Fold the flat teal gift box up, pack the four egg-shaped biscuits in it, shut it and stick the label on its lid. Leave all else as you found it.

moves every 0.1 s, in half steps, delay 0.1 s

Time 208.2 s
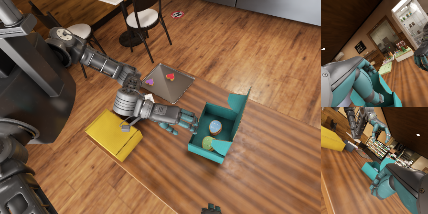C555 R510684264505594534514466593000t514542623i522551625m504550625r488551622e424628241 L499647323552584484420554524064t516493624i521414626m504414625r488413622e440666416

B534550473
B536554470
B535556470
B533556470
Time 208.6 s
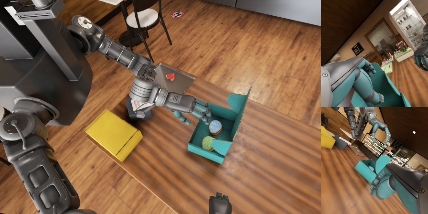C555 R518684273508594533522466591000t514542623i522551625m504550625r488551622e429628257 L511647333550584480422554531064t516493624i521414626m504414625r488413622e461666431

B530553472
B526548475
B520541479
B515532484
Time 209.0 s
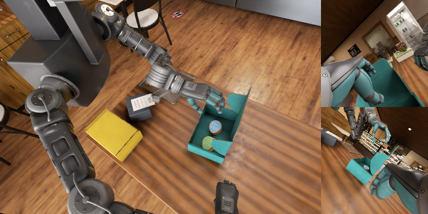C555 R525684282511594533529465589000t514542623i522551625m504550625r488551622e434628272 L523646342549584476424554537064t516493624i521414626m504414625r488413622e479666443

B510520489
B504509495
R499498494
hold
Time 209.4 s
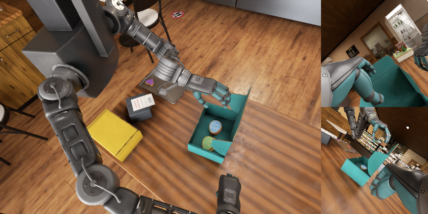C555 R527684285512594532531466589000t514542623i522551625m504550625r488551622e436628277 L526646345548584475426554539064t516493624i521414626m504414625r488413622e483666447

hold
hold
hold
hold
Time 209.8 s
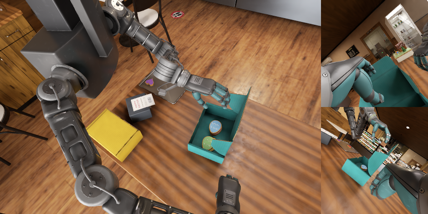C555 R526684285512594532531466589000t514542623i522551625m504550625r488551622e436628276 L526647345548584475425554539064t516493624i521414626m504414625r488413622e483666446

hold
hold
R497500499 L499500498
R493500495500502500500 L497500495500502500500 B500500503
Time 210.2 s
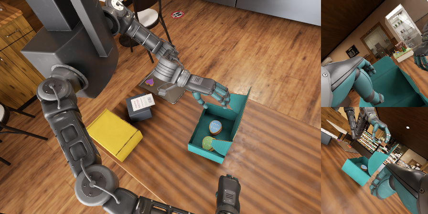C555 R526684285512594532531466589000t514542623i522551625m504550625r488551622e435628276 L526647345548584475425554539064t516493624i521414626m504414625r488413622e483666446

R487500489 L493500488 B500500506
R483500482500504500500 L490500482500504500500 B500500510
R479500478500506500500 L488500479500506500500 B500500513
R471500472500506500500 L486500474500506500500 B500500516
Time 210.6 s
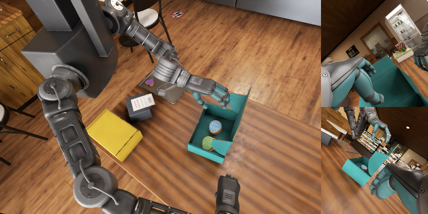C555 R526684284512594532532466588000t514542623i522551625m504550625r488551622e434627275 L525647345548584474426554539064t516493624i521414626m504414625r488413622e482665447

R467500468500506500500 L483500468500506500500 B500500518
R465500465500508500500 L483500464500508500500 B500500520
R464500463500510500500 L483500464500510500500 B500500522
R461500462500510500500 L482500462500510500500 B500500523
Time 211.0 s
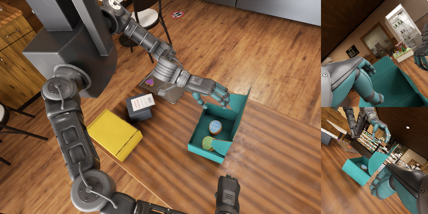C555 R526684284512594532532466588000t514542623i522551625m504550625r488551622e434627272 L525647345548584475425554539064t516493624i521414626m504414625r488413622e479664447

R460500460500508500500 L480500463500508500500 B500500523
R460500460500508500500 L481500460500508500500 B500500522
R462500464500508500500 L482500462500510500500e502490483 B500500522
R466500466500508500500 L482500467500508500500 B500500521
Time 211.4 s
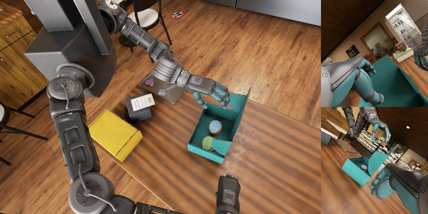C555 R526684284512594532531466589000t514542623i522551625m504550625r488551622e434625270 L526647345548584475425554539064t516493624i521414626m504414625r488413622e476663447

R469500469500508500500 L484500470500508500500 B500500519
R473500471500506500500 L486500474500506500500 B500500516
R477500478500504500500 L489500476500506500500 B500500513
R482500485500504500500 L493500483 B500500510
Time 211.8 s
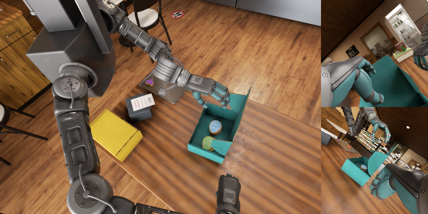C555 R526684285512594532531466589000t514542623i522551625m504550625r488551622e434624269 L526647345548584475425554539064t516493624i521414626m504414625r488413622e473662448

R490500490 L495500491500502500500 B500500506
R494500494 L497500495
hold
hold
